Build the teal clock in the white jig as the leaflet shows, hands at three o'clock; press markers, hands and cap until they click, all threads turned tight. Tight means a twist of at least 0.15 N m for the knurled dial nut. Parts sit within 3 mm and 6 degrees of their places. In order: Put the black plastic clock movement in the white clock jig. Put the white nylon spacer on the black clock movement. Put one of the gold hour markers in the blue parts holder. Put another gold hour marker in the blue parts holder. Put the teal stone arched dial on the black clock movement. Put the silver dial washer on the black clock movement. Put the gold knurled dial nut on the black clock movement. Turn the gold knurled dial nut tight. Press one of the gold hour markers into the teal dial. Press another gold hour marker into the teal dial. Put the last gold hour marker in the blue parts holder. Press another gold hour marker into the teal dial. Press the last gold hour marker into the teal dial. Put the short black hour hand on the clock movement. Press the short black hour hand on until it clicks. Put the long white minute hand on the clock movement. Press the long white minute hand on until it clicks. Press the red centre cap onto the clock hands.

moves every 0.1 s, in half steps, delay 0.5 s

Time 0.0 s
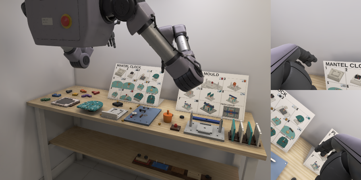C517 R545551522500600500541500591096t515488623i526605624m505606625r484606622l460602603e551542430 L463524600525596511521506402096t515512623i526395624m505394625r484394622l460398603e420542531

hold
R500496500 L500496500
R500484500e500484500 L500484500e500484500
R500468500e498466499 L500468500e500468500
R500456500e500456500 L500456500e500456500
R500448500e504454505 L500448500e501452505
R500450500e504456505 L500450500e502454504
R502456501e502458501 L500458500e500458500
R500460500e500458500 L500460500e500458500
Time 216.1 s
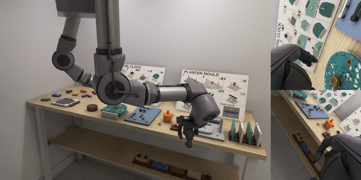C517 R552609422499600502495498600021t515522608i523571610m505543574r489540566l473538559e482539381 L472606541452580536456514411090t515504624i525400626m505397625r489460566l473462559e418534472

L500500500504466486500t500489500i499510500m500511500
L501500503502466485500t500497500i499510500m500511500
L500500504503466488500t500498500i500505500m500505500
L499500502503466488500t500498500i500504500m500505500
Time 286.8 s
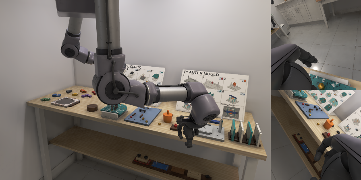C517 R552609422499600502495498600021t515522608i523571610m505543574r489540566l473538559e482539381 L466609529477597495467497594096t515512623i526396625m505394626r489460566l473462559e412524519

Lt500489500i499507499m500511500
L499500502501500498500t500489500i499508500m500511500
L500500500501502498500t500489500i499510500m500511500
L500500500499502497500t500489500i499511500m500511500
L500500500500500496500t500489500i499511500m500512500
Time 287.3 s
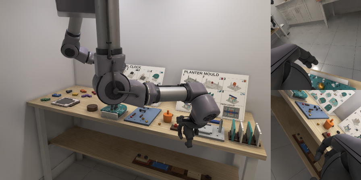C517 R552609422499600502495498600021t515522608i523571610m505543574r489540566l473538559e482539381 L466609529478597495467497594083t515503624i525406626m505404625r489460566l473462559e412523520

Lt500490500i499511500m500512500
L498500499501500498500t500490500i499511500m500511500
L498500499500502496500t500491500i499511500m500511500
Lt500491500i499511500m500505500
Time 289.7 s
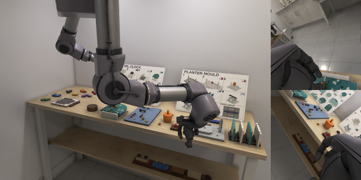C517 R552609422499600502495498600021t515522608i523571610m505543574r489540566l473538559e482539381 L466609529494600498471500596011t515466624i522440625m505439626r489460566l473462559e405519522

L498500499501500498500
L500500500502500497500
L500500500
L500502500t500497500i500504500m500504500
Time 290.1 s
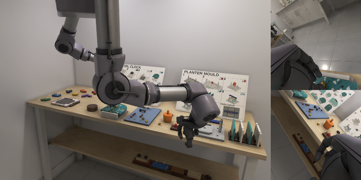C517 R552609422499600502495498600021t515522608i523571610m505543574r489540566l473538559e482539381 L466609529497600499472500596012t515467624i522440625m505439626r489460566l473462559e404518522

L500504500499502497500t500496500i500505500m500506500
L500504500t500496500i499505500
L500504500t500496500i499506500m500506500
L500504500t500496500i499506500m500505500
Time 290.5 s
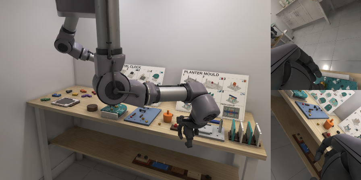C517 R552609422499600502495498600021t515522608i523571610m505543574r489540566l473538559e482539381 L466609529499600500472500596012t515467624i522440625m505439626r489460566l473462559e403517522

L500504500t500496500
L500504500t500496500
L500504500t500495498i500504498m500503498
L500504500t502484494i499509496m500508496r500500498l500500498
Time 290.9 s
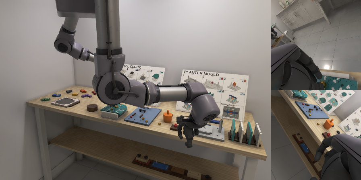C517 R552609422499600502495498600021t515522608i523571610m505543574r489540566l473538559e482539381 L465610529500600499473501596003t515463624i521444626m505445626r489460566l473462559e403518522

L500504500t502480492i499511495m500509495r500500497
L500504500t502487495i499507497m500505497l500500497
L500504500t501497499i500503499m500500499r500500497
Lt500499499i500502499m500499500r500500497l500500498
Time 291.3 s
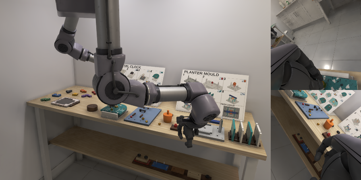C517 R552609422499600502495498600021t515522608i523571610m505543574r489540566l473538559e482539381 L466611529500600499473501596000t515460625i521448626m505449626r489460566l473462559e404518522

Ll500500498
Lt500498499m500501500r500499498l500499498
hold
Lr500499500
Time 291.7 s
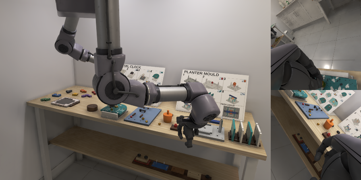C517 R552609422499600502495498600021t515522608i523571610m505543574r489540566l473538559e482539381 L466612529500600499473500596000t515457624i521449625m505452624r489460563l473462557e405519521

L500504500
L500508500
L498510499
L496508500l500500501
L495508501
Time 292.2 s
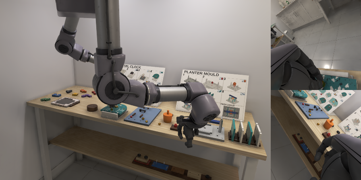C517 R552609422499600502495498600021t515522608i523571610m505543574r489540566l473538559e482539381 L466612529500600499473500596000t515459624i521448625m505451625r488459560l473462554e405519521

L492510502
L493510500
hold
hold
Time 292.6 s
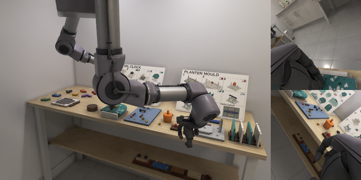C517 R552609422499600502495498600021t515522608i523571610m505543574r489540566l473538559e482539381 L465613529500600499473501596000t515459624i521448625m505452624r488458560l473462555e405520520

L500500500t500499500i500501500m500498501r500501501
L504492500t500505500i501494501m500491502r500501503l500500502
L504484500t500513500i501487500m500485501r500501505l500501504
L503478502t500515501i501485500m500483501r500501505l500501504
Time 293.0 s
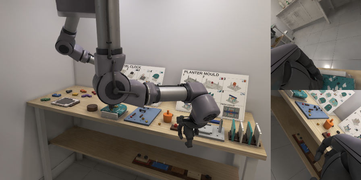C517 R552609422499600502495498600021t515522608i523571610m505543574r489540566l473538559e482538381 L465614529500600499473501596000t515459624i521448625m505452624r488458560l473462555e405520520

L500484500
Lt500504500
Lt500501500
hold
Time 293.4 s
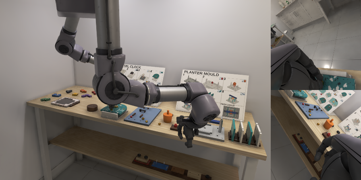C517 R552609422499600502495498600021t515522608i523571610m505543574r489540566l473538559e482539381 L465612529500600499473501596005t515463624i521444626m505444625r489460563l473462557e405519521

L502498501
L502488501
L500480500
L497486501
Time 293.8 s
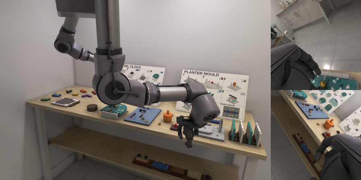C517 R552609422499600502495498600021t515522608i523571610m505543574r489540566l473538559e482539381 L465610529500600499473500596026t515474624i522433626m505433626r489460566l473462559e403518522

hold
L503498499
hold
L500500500
Lt500504501i500495501m500504497
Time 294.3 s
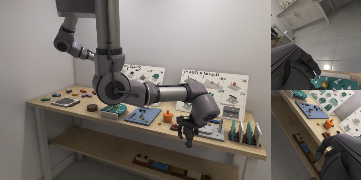C517 R552609422499600502495498600021t515522608i523571610m505543574r489540566l473538559e482539381 L465607529500600500473500596027t515474625i522432626m505433626r489460566l473462559e402515524

Lt500515502i502482502m500516486
Lt500528501i503471501m500522469
Lt501533498i503471498m500518459
Lt501525496i502480496m500508465
Lm500503483
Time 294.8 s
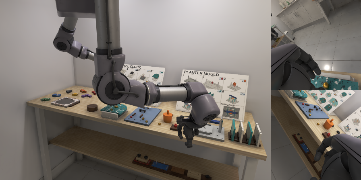C517 R552609422499600502495498600021t515522608i523571610m505543574r489540566l473538559e482539381 L465607529500600499473500596027t515475625i522432626m505433625r489460566l473462559e402515524

Lm500501494
Li500499500m500500497
Lm500499497
hold
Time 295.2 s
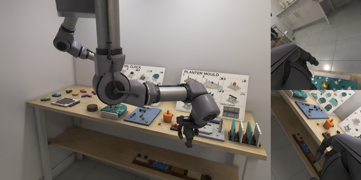C517 R552609422499600502495498600021t515522608i523571610m505543574r489540566l473538559e482539381 L465607529500600499473501596065t515507624i525399626m505456583r489460566l473462559e402515524

hold
L508502498500502500500t500493502i500505501
L516504493502504501500t499490502i499508501
L523506488501504503500t500487501i499510501
L529506487501506503500t500488499i499510500
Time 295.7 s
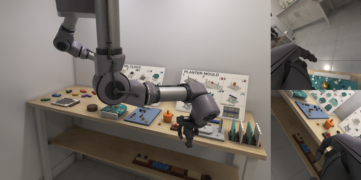C517 R552609422499600502495498600021t515522608i523571610m505543574r489540566l473538559e482539381 L465607529500600499473500596072t515513623i526395625m505456575r489460566l473462559e402515524

L534508486501508503500t500490495i499510496
L538510483501510503500t500490490i499511491
L544512482501510503500t500490487i499510487
L549512480502512504500t500490488i499510488
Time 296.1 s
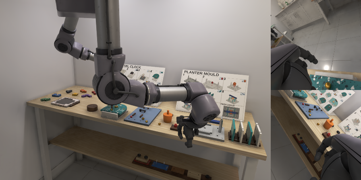C517 R552609422499600502495498600021t515522608i523571610m505543574r489540566l473538559e482539381 L468608528499600500475500597058t515503625i525404626m505456575r489460566l473462559e405519521

L553512478501512505500t500490493i499509492
L550512479501512505500t500490497i499510497
L550512479502512504500
L550512479502512504500i500505500
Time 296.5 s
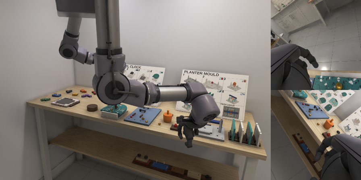C517 R552609422499600502495498600021t515522608i523571610m505543574r489540566l473538559e482539381 L476610525497600500482499598037t516489615i524418617m505456575r489460566l473462559e414526515

L551512477501510505500i500504500
L551512477501512505500
L550512479502512504500t500499500
L550512479502512504500
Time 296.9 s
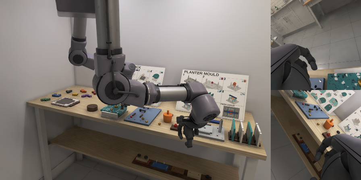C517 R552609422499600502495498600021t515522608i523571610m505543574r489540566l473538559e482539381 L487613520494600502491498600019t516477608i523430610m505456575r489460566l473462559e428534506

L550512479501512503500t500499499i500503498m500500499r500500499
L551512477501512503500t499500500i500500499r500499500
L550512479502510504500t500499500i500501500
L548510478502510504500i500498501
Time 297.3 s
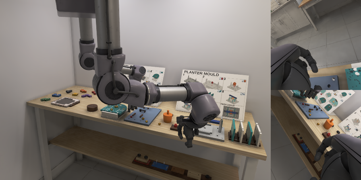C517 R552609422499600502495498600021t515522608i523571610m505543574r489540566l473538559e482539381 L498616515491600503500497600015t516475608i523434610m505456575r489460566l473462559e444537499

L546510478502512504500i500499501m500500501
L539510482501510503500t500499500
L532512486501508503500r500501500
L525514489501506503500
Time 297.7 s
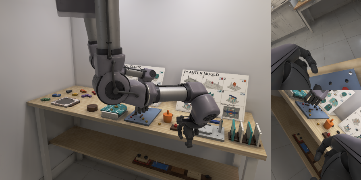C517 R552609422499600502495498600021t515522608i523571610m505543574r489540566l473538559e482539381 L509618511489599505508496600014t515474608i523435609m505456574r489460566l473462559e459537495

L520512491
L515510495500502500500
hold
hold
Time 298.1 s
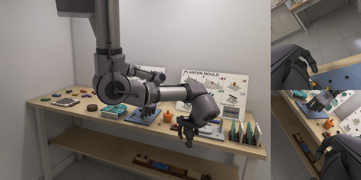C517 R552609422499600502495498600021t515522608i523571610m505543574r489540566l473538559e482539381 L517621507487599506516496599013t516473608i523434610m505456575r489460566l473462559e472534493

hold
hold
L498512496502502501500
L495522492
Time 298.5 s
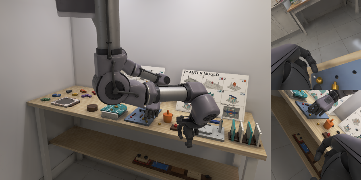C517 R552609422499600502495498600021t515522608i523571610m505543574r489540566l473538559e482539381 L520623506486599506518496598013t516473608i523434610m505456575r489460566l473462559e478532493

L498520492
L498514496
L498514499
L500514500
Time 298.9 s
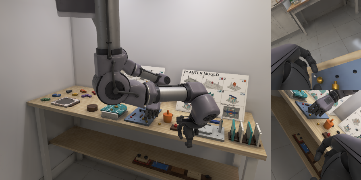C517 R552609422499600502495498600021t515522608i523571610m505543574r489540566l473538559e482539381 L520624506486599507518496598013t516473608i523434610m505456575r489460566l473462559e478531493

L500508500
hold
hold
Lt500497500i500502501
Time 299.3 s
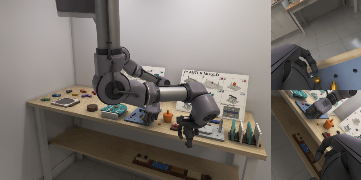C517 R552609422499600502495498600021t515522608i523571610m505543574r489540566l473538559e482539381 L519628504486599507519495598013t516473608i523434610m505456575r489460566l473462559e481530493

Lt500496500i500504501
hold
Lt500497500i500504501
Li500504501
hold
Lt500497500i500504501
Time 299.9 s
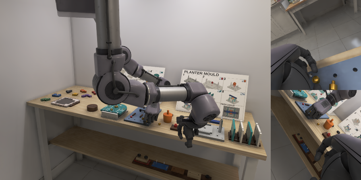C517 R552609422499600502495498600021t515522608i523571610m505543574r489540566l473538559e482539381 L519628504486599507519496598010t516471608i522436608m505456575r489460566l473462559e482530494

Li500504501
Lt499496501
Lt499501500i500499500
Lt500498499i500501499m500500499r500500499l500500499
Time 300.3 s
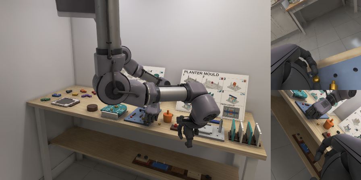C517 R552609422499600502495498600021t515522608i523571610m505543574r489540566l473538559e482539381 L520628504486599507519496598006t516469608i522440609m505456575r489460566l473462559e482530494

Lt500496498i500504498m500500497r500500497l500500498
Lt500495498i500505498l500500497
Lm500500497r500500497
Lt500495499m500500497r500500497l500500498
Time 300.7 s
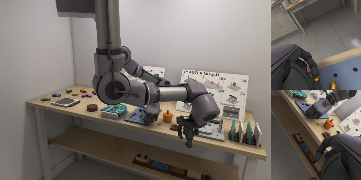C517 R552609422499600502495498600021t515522608i523571610m505543574r489540566l473538559e482539381 L520628504486599507519496598004t516468608i522442609m505456575r489460566l473462559e482530494

Lm500500497l500500498
Lm500500497r500500497l500500498
hold
Lm500500497r500499497l500499498
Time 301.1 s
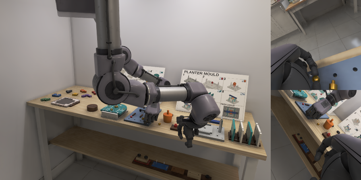C517 R552609422499600502495498600021t515522608i523571610m505543574r489540566l473538559e482539381 L519628504486599507519496598003t516467607i522443608m505456572r489460563l473462557e482530494

L500500500
L500496500
L500490500t501495498i499505498m500500497r500499498l500499498
L500486500t501497499i500504499
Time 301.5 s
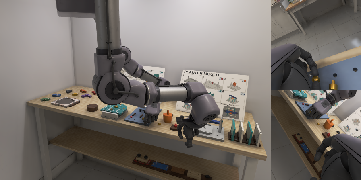C517 R552609422499600502495498600021t515522608i523571610m505543574r489540566l473538559e482539381 L520628504486599507519496598002t515467607i522443608m505456568r489460560l473462555e482530494

L500484500t501499500i500503500m500499499r500498500l500499499
L500478500m500500501r500499502l500500501
L498466508i500503499m500500502r500500502l500500502
L491452518m500500502r500501502
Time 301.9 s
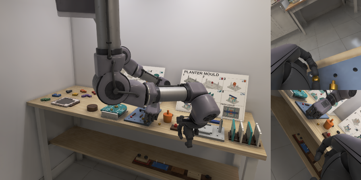C517 R552609422499600502495498600021t515522608i523571610m505543574r489540566l473538559e482539381 L520627504486599507519495598002t515466607i522443609m505456565r488459557l473461553e480530493

L489442531t501497499i500503498
L487434537t501496499
L488440535499500502500t501495498i500504497m500500499r500499499l500500499
L491452527i500505497m500500498r500499498
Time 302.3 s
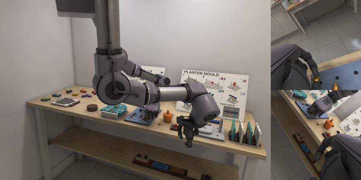C517 R552609422499600502495498600021t515522608i523571610m505543574r489540566l473538559e482539381 L519622505486599507519495598003t516467608i522443610m505456565r488458558l472461553e475533492

L494470517t501494498l500499498
Lm500499498r500499498
Lt501495498
Lt501498499i500503498
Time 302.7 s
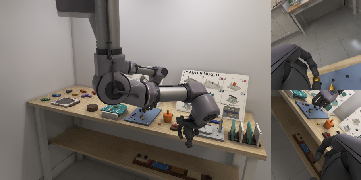C517 R552609422499600502495498600021t515522608i523571610m505543574r489540566l473538559e483539381 L517609512486599507519495598003t516467608i522443609m505456566r488458559l472461553e467535494

L500500500i500502499m500501501r500501501l500501501
Rt500500501i500501502 Lm500501503r500501502l500501502
Rt500495508i500508510 Lr500501503
Rt500483515i502520516 Lr500501502
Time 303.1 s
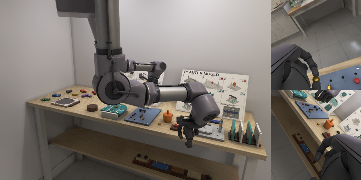C517 R552609422499600502495498600021t515522608i523571610m505543574r489540566l473538559e482539381 L516605514486599507519496598003t516467608i522443609m505455563r488457556l472460551e466535495

Rt500471514i502527513
Rt500473507i502522505
Ri501513498
Rt500493498
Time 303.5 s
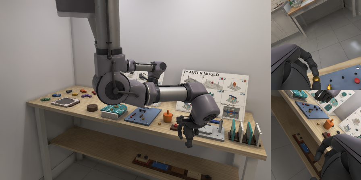C517 R552609422499600502495498600023t515521610i523574613m505543574r489540566l473538559e482539381 L516605514486599507519496598003t516467608i522443609m505456566r488458558l472461553e466535495

Rt500497499i500503499
hold
hold
hold
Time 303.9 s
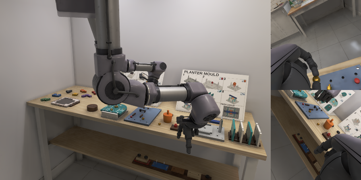C517 R552609422499600502495498600067t515491624i526602626m505543574r489540566l473538559e482539381 L516605514486599507519496598003t516467608i522443609m505456566r488459559l472461553e466535495

hold
B499503502
B495511507
B490522514
B485534522
B480544528
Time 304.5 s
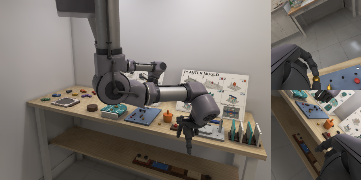C517 R552609422499600502495498600071t515488623i526605624m505543574r489540566l473538559e482539381 L516605514486599507519496598003t516467608i522443609m505456566r488459559l472461553e466535495

B476552534
B474557537
B473559538
B473558537
